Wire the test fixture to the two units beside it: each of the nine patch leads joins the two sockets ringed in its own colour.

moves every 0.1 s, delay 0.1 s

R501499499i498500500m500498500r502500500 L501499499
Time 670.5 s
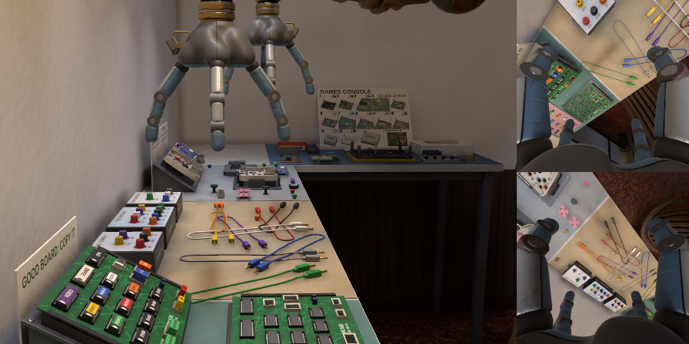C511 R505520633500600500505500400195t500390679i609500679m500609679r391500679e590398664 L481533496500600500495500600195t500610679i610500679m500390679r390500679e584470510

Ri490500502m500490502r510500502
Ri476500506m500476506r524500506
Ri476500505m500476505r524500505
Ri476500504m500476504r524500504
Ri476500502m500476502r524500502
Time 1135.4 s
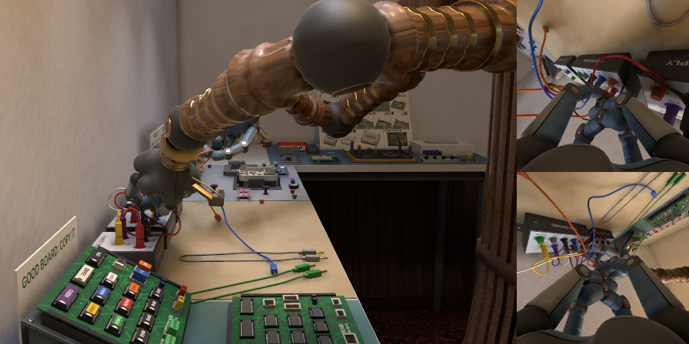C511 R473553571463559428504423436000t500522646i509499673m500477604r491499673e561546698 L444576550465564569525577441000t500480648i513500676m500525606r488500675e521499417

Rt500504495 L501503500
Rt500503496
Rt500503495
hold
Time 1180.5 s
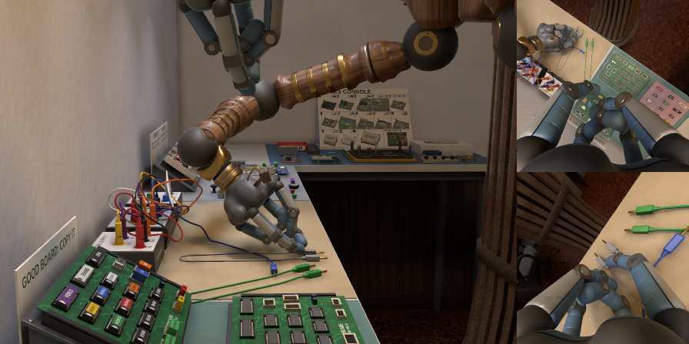C511 R519595538573567485434574514000t500521648i520500679m500475605r481500679e502529645 L494509451521593531597485479000t500480650i520500679m500524606r480500679e576452389

R511503500t500505495
R509501501t500505495
Rt500505495i499500500 Lt500494491
R502501501
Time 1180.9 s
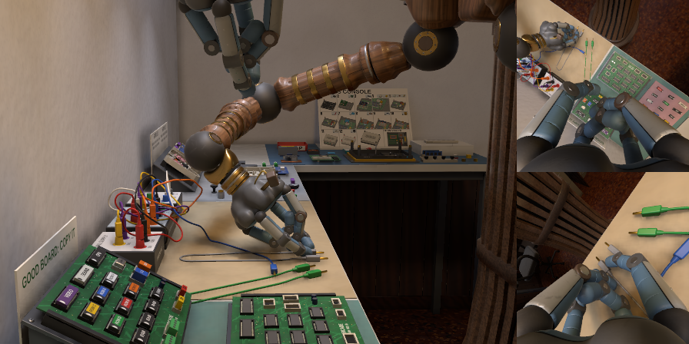C511 R522596537572567485434574514000t500520649i520500679m500476606r481500679e503530646 L494509451521593531597485479000t500480649i520500679m500524607r480500679e576452389

Rt500506492i499501501
R501500501r499501501 Lt500494493
Ri500503501r498502501
Ri501504501 Lt500494494
Ri481502489r518501490 Lt500494495
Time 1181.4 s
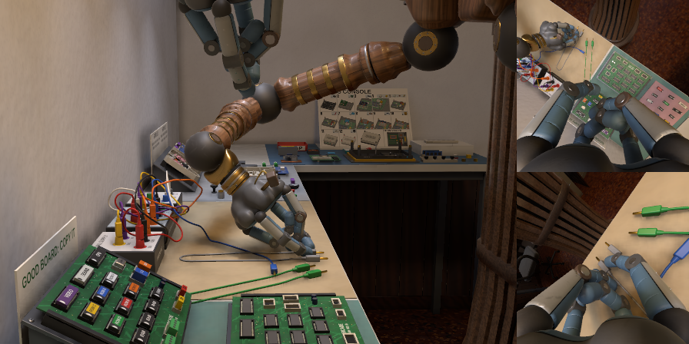C511 R522596537573567485434574514000t500521648i519499679m500475605r481499679e503530646 L494509451521593531597485479000t500480648i520500679m500524606r480500679e576452389

Rt500505494i480501488r520501488
Rt500505495 Lt500494495
Rt500505496 Lt500494494
Rr514500492 Lt500494491
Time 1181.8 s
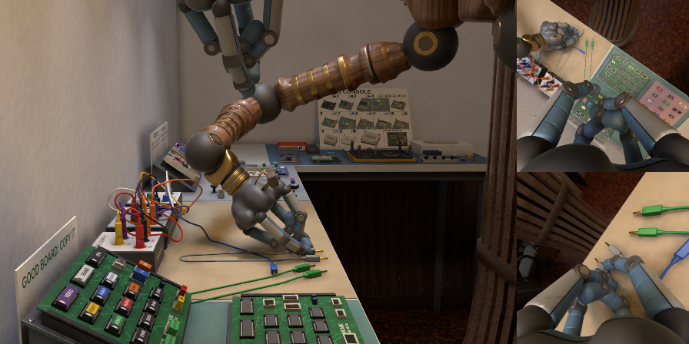C511 R522596537573567485434574514000t500520649i513500676m500475605r487500676e503530646 L494509451521593531597485479000t500480650i520500679m500524607r480500679e576452389

Ri485501491
Rt500506492
hold
hold
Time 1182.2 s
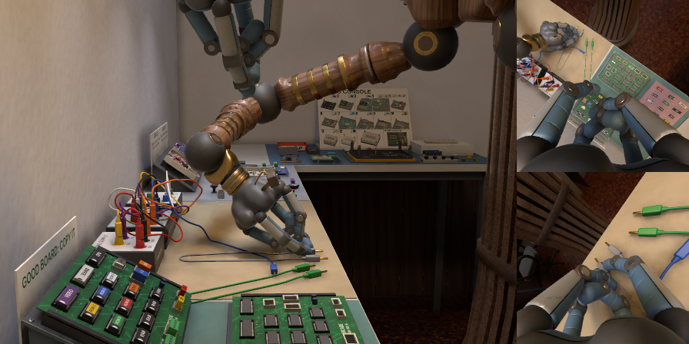C511 R522596537572567485434574514000t500521648i513501676m500476605r486500676e503530646 L494509451521593531597485479000t500480648i520500679m500524607r480500679e576452389

Lt500494494
Lt500494495
hold
Lt500494494
R500496502500500502500
R499491504500499504500 Lt500494492
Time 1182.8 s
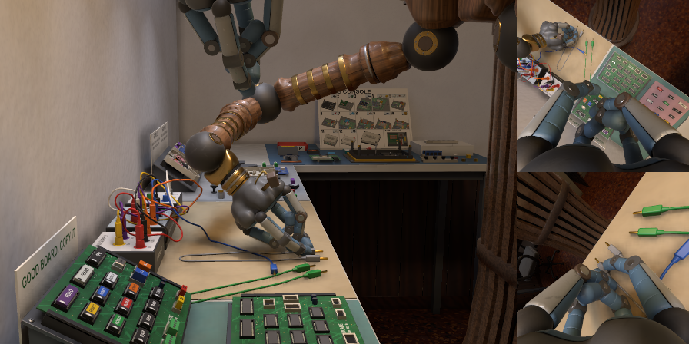C511 R522596537573567485434574514000t500521648i513501676m500475605r486500676e503530646 L494509451521593531597485479000t500480650i520500679m500524607r480500679e576452389

R497484507501498508500 Lt500494491
R493477511502497512500e493469506
R490473515502495514500e493463508
R488473518501494515500e495462510 Lt500494494
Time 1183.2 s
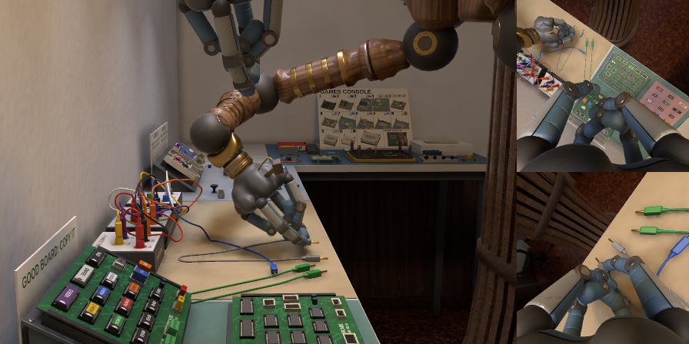C511 R519588541562577489424563513000t500521648i513502676m500476606r486500676e500518650 L494509451521593531597485479000t500480648i520500679m500524607r480500679e576452389

R486474521500493516500
R484475524500493516500 Lt500494495
R482477526500492516500 Lt500495495
R481478526499492516500
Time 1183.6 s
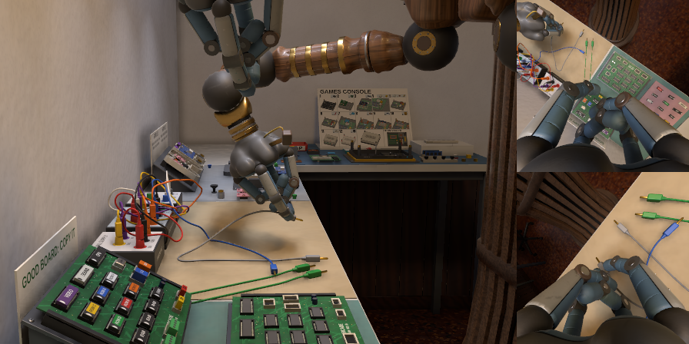C511 R511578551542591495409542504000t500521648i513502676m500475605r486500676e501502658 L494509451521593531597485479000t500480650i520500679m500525606r480500679e576452389

R481479526499492515500
R480480526498491515500 Lt500494491
R480482524497491515500e514478524
R479483523497491514500
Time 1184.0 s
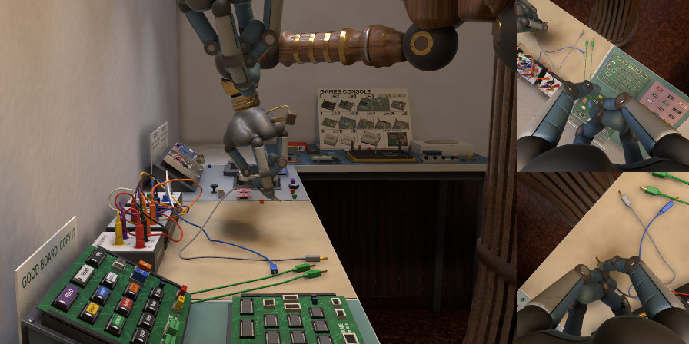C511 R502569562520598496402520491000t500520648i513502676m500476606r486499676e507491669 L494509451521593531597485479000t500480648i520500679m500524607r480500679e576453389

R478484522497490514500 Lt500494493
R477484521496490514500
R477486520495490514500 Lt500494494
R477486519494490514500e522497526 Lt500494495
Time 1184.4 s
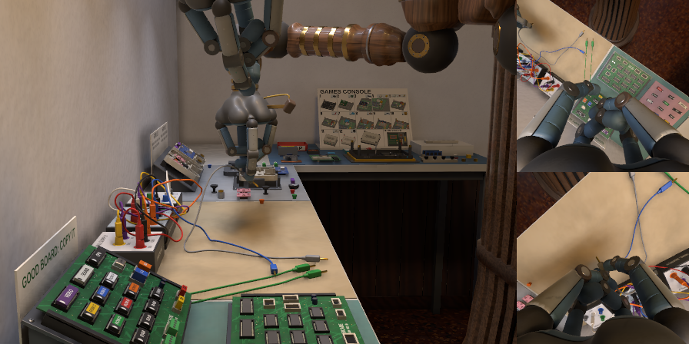C511 R491562571499600492403497475000t500521648i513502676m500476605r486499676e516487680 L494509451521593531597485479000t500480648i520500679m500524607r480500679e576453389

R477487518494490513500e523501527
R476488517493490513500e524507525 Lt500494495
R474490516493490513500e525512525 Lt500494494
R474490515493489512500e525516524 Lt500494491
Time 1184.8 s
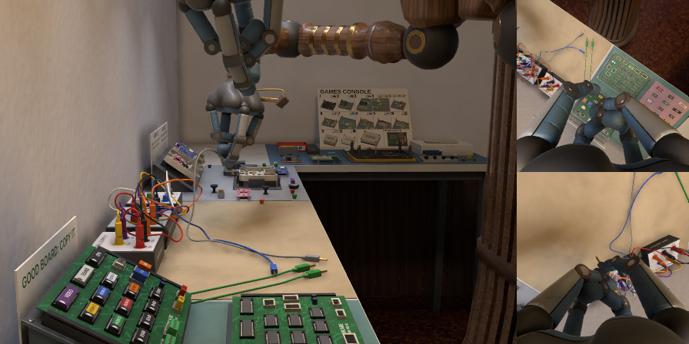C511 R479557578482596481411476462000t500521648i513502676m500475605r486499676e527489692 L494509451521593531597485479000t500480650i520500679m500524607r480500679e576452389

R474492512492489512500e524519521 Le497501501
R473494509491490512500e523522519
R472498506491490512500e520529515
R471502503490490512500e516532509
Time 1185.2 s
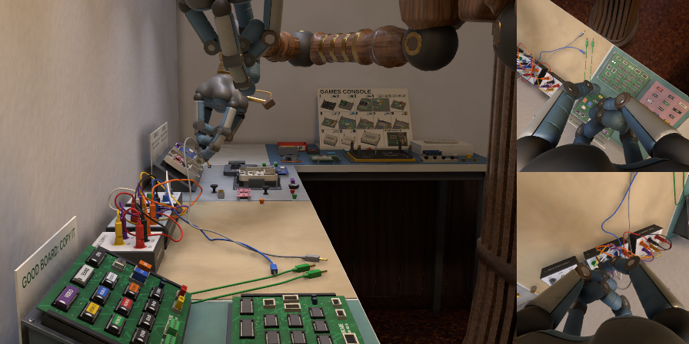C511 R466554583470589465424456452000t500521648i513502676m500476606r486499676e537499700 L494509451521593531597485479000t500480648i520500679m500524607r480500679e576452389

R469508498490491512500 Lt500494494
R468514492490491511500 Lt500494495
R471522490490492510500
R477531491492494508500e505542493 Lt500494494
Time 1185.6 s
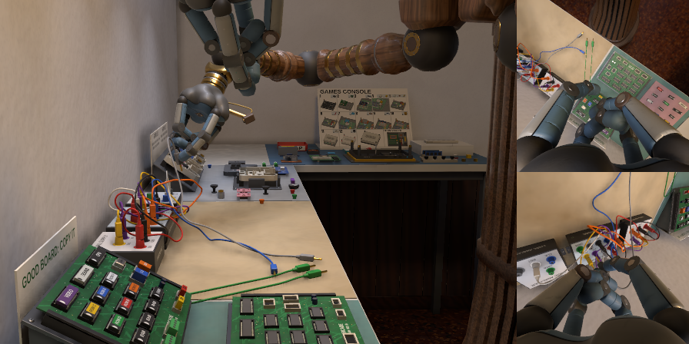C511 R451558580462577448441437450000t500521648i513502676m500475605r486499676e540516700 L494509451521593531597485479000t500480650i520500679m500525606r480500679e576452389

R485532493494496506500e504533493
R494527496e503522495 Lt500494491
R499519499499500501500
R501509499
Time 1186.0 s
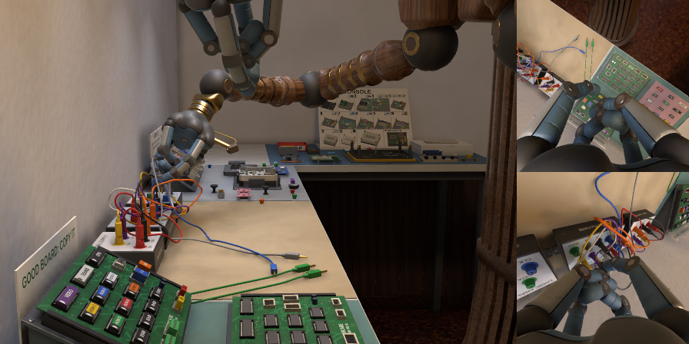C511 R445570578460570441448430451000t500520648i513502676m500476606r486499676e542526698 L494509451521593531597485479000t500480649i520500679m500524607r480500679e576452389

hold
hold
Lt500494494
Lt500494495
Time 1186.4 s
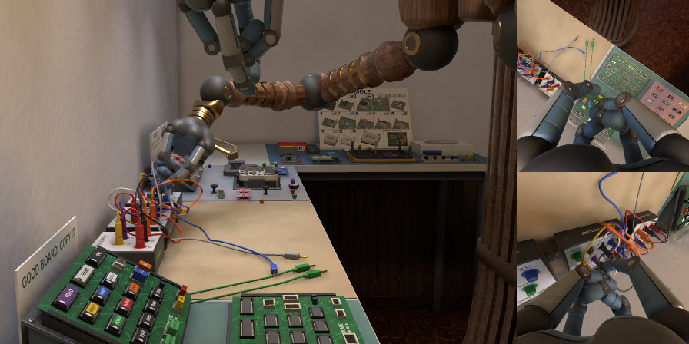C511 R445572577460570441448430451000t500521648i513502676m500475605r486499676e542526697 L494509451521593531597485479000t500480649i520500679m500525606r480500679e576452389

Lt500494495
R501500500500501501500
R502500500500502502500
R502500500501502503500 Lt500494491
R502501499501503504500
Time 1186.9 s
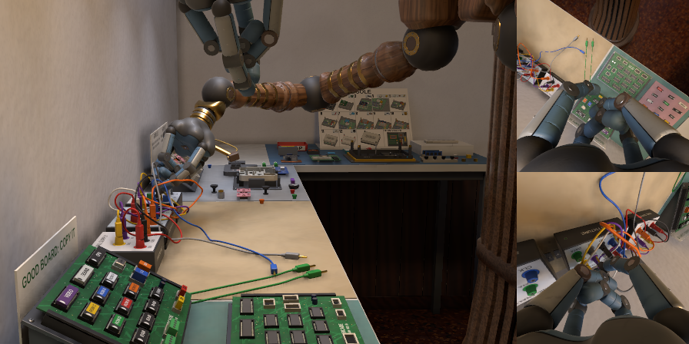C511 R445572577457569442449429452000t500520648i513502676m500476606r486499676e543528698 L494509451521593531597485479000t500480649i520500679m500524607r480500679e576452389

R502501499501503503500
R501500500501503503500
R501500500501503504500
R501501499501503503500 Lt500494494
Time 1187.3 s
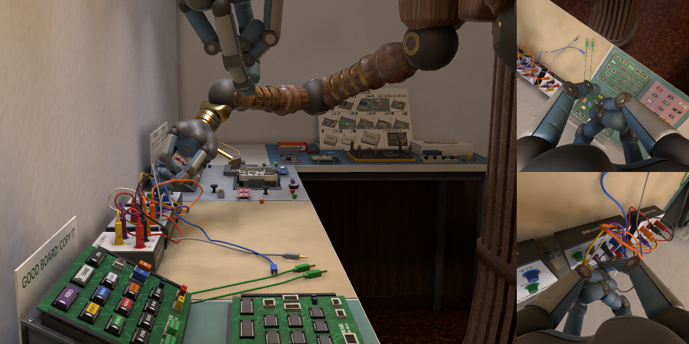C511 R445573577451568446451427453000t500521648i513502676m500476605r486499676e544531697 L494509451521593531597485479000t500480648i520500679m500524607r480500679e576452389

R501500499501503503500 Lt500494495
R502500499501503503500
R502501500501504503500 Lt500494495
R501501500501504504500 Lt500494494
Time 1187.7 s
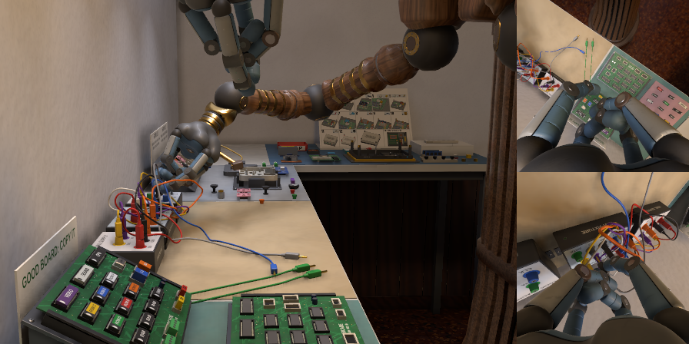C511 R445573577445567449451425454000t500521648i513502676m500475605r486499676e545535696 L494509451521593531597485479000t500480650i520500679m500524607r480500679e576452389

R501502500 Lt500494491
R501506500500501501500e500504498
R501507500
R500505500
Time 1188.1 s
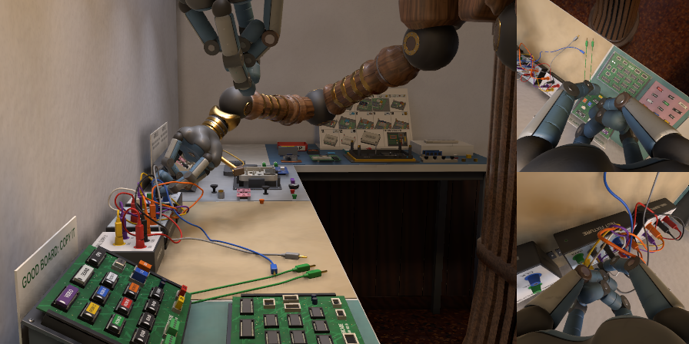C511 R445575576443565451452424455000t500520648i513502676m500476606r486499676e546538695 L494509451521593531597485479000t500480648i520500679m500524607r480500679e576452389

R500503500
R501503500 Lt500494494
R502502501 Lt500494495
R501501501
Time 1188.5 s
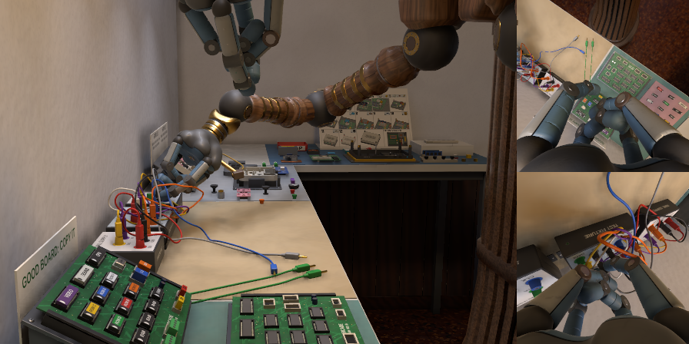C511 R445577576442565451452424455000t500521648i512502676m500475605r486500676e547538695 L494509451521593531597485479000t500480649i520500679m500525606r480500679e575452389

Lt500494494
hold
Lt500494491
R501502500
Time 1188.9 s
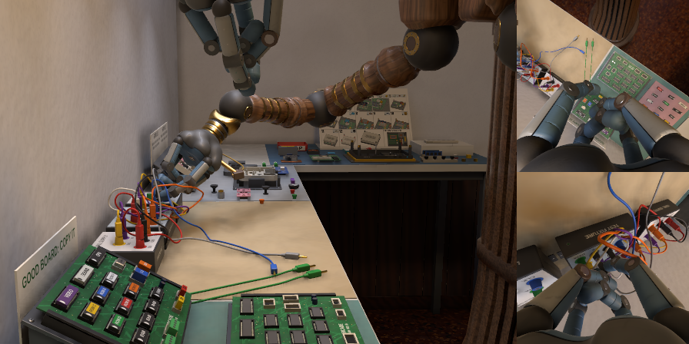C511 R445577577442565451452424455000t500520648i512503676m500476606r486500676e547538695 L494509451521593531597485479000t500480649i520500679m500524607r480500679e575452389

R501505500
R501507500
R501508500
R501509500 Lt500494494
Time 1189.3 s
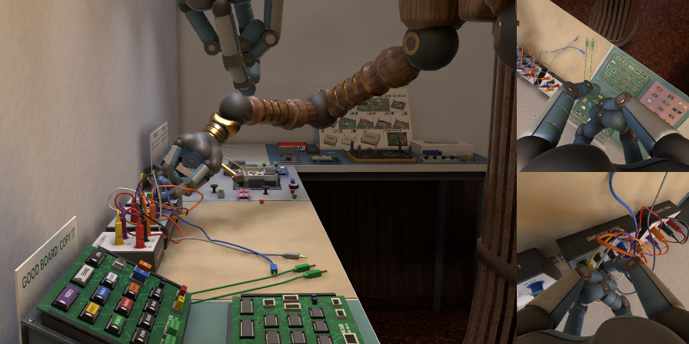C511 R445579577442565451452424455000t500521648i512504676m500476606r486502676e548540695 L494509451521593531597485479000t500480648i520500679m500524607r480500679e575452389

R500509500 Lt500494495
R500508499 Lt500494495
R500507499
Rt500505496
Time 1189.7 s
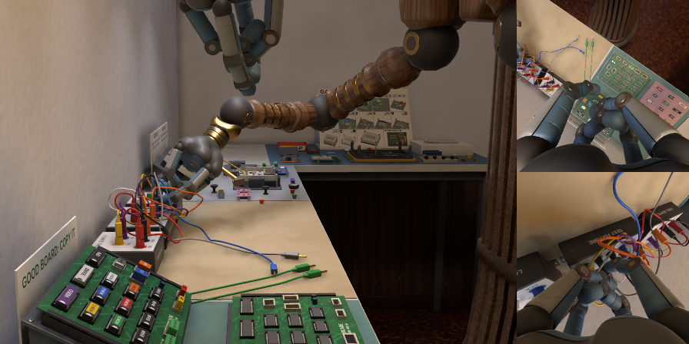C511 R445581577442565451453424456000t500521648i512506675m500475605r487503676e548541695 L494509451521593531597485479000t500480650i520500679m500524607r480500679e575452389

Lt500494491
hold
R500504499t500506492
R500503499t500506491
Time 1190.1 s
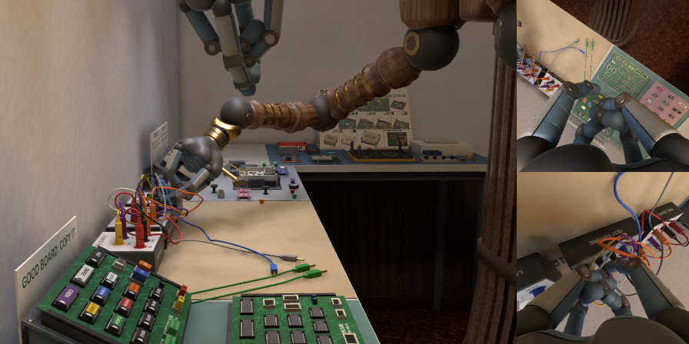C511 R445581577442565451453424456000t500520650i512506675m500476606r487504676e548541695 L494509451521593531597485479000t500480648i520500679m500524607r480500679e575452389

hold
Lt500494494
Lt500494495
Lt500494495
Rt500505495i510500500r490500500
Rt500505496
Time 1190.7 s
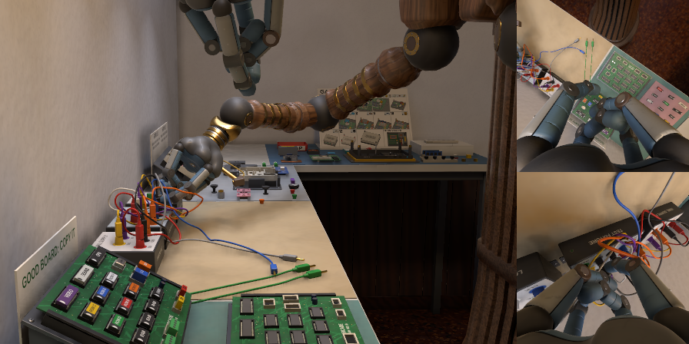C511 R445581577442565451453424455000t500520648i513506675m500475605r486503675e548541695 L494509451521593531597485479000t500480650i520500679m500524607r480500679e575452389

Lt500494491
Ri510499501r490499501
Rt500506492i502497502r498498502
Rt500506491i499496502r501498502
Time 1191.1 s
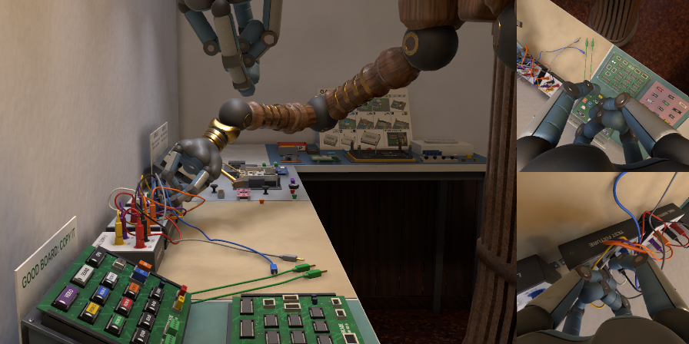C511 R445582576443565451452424455000t500520649i524505676m500476606r475503676e548542694 L494509451521593531597485479000t500480648i520500679m500524607r480500679e576452389

Rt500506492i495496502r506498502
Ri497497502r504498502 Lt500494494
Lt500494495
Rt500505494i499499501r501499501
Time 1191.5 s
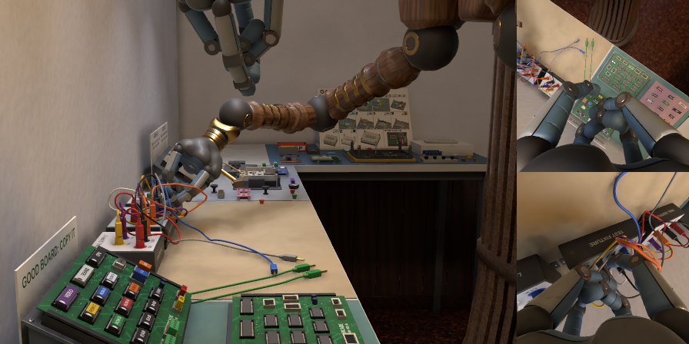C511 R445582576443565451452424455000t500521648i521501679m500475605r479501679e548542694 L494509451521593531597485479000t500480649i520500679m500525606r480500679e576452389

Rt500505495 Lt500494494
hold
Rt500505496 Lt500494491
R503495503
R507488507
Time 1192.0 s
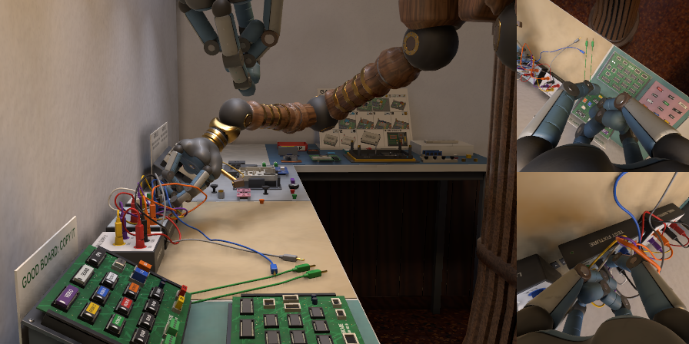C511 R445581577443565451452424455000t500520650i520500679m500476606r480501679e548541695 L494509451521593531597485479000t500480648i520500679m500524607r480500679e576452389

R513479513501500498500t500506492
R518471519503500495500t500506491e501465518
R523467521505501492500e497455518 Lt500494494
R526467521507503490500e494453514 Lt500494495
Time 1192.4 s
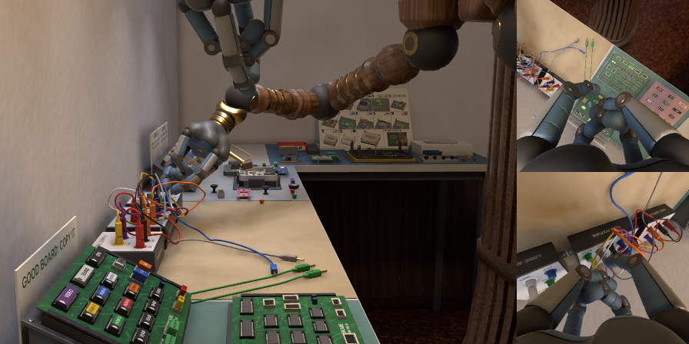C511 R453570584447571454447430453000t500521647i520500679m500476606r480500679e550528701 L494509451521593531597485479000t500480648i520500679m500525607r480500679e576452389

R528471516508506489500t500505494e489455508 Lt500494495
R529478509508510488500t500505495
R528484504508512488500
R526487500507513489500t500505495 Lt500494491
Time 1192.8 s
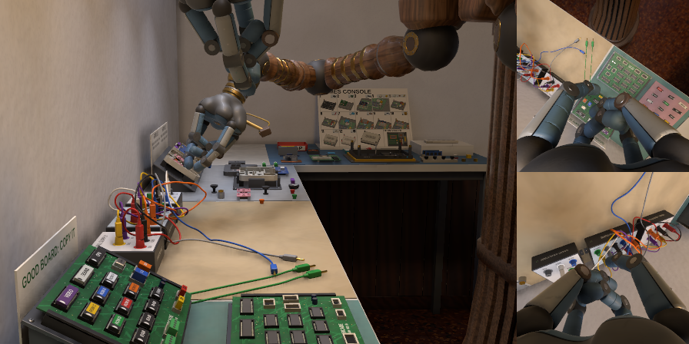C511 R464561589453582468432443453000t500520648i520500679m500475605r480500679e547515704 L494509451521593531597485479000t500480650i520500679m500524607r480500679e575452389

R525490497506514489500t500505495
R523493494506515489500
R521495491505515489500t500506492e467480477
R519497489504515489500e468483475
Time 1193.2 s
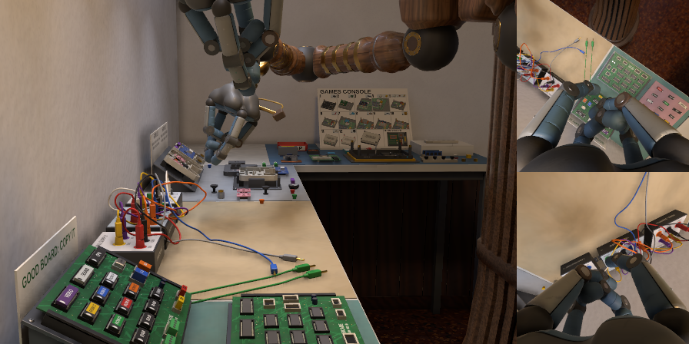C511 R475557588464592486414461468000t500520649i520500679m500476606r480500679e533503696 L494509451521593531597485479000t500480648i520500679m500524607r480500679e575452389

R517498488504515489500t500506492e469486475 Lt500494494
R516499486503515489500 Lt500494495
R515500484502515489500 Lt500494495
R514501483501515489500t500505494
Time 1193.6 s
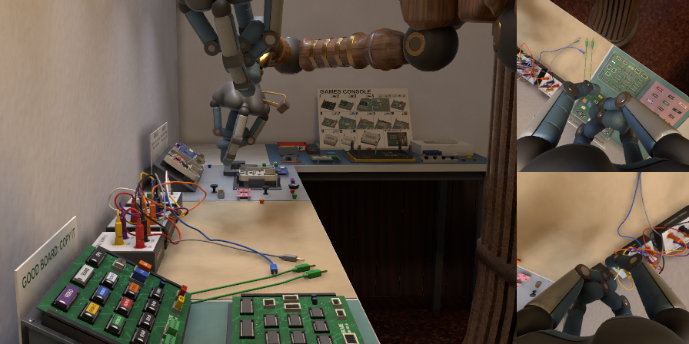C511 R482557582477597497403477488000t500521648i520500679m500475605r480500679e520499685 L494509451521593531597485479000t500480650i520500679m500524607r480500679e575452389

R513502483501515489500t500505495
R512503483500515489500t500505496 Lt500494491
R511503482499515490500
R511504481499515490500e486507481
